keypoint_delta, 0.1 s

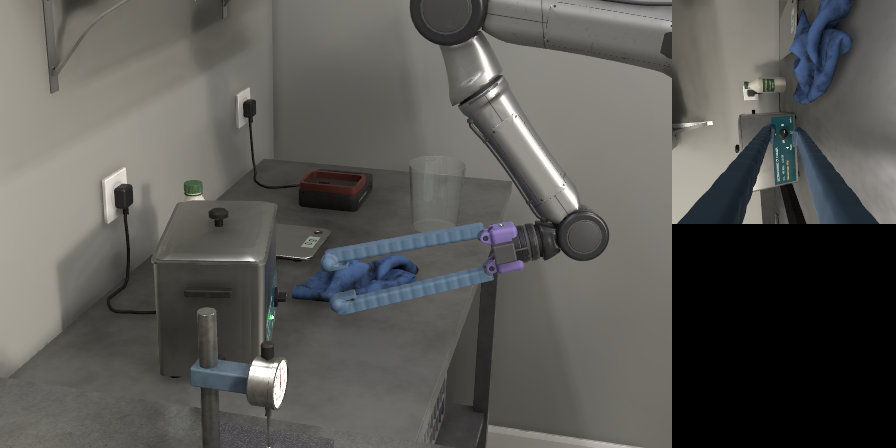R 14 714 1633, -97 23 1, 23 96 -18, 45. Camera 794, 0 35 94, 100 -1 0

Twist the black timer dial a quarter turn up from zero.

R502502502500497500499497500
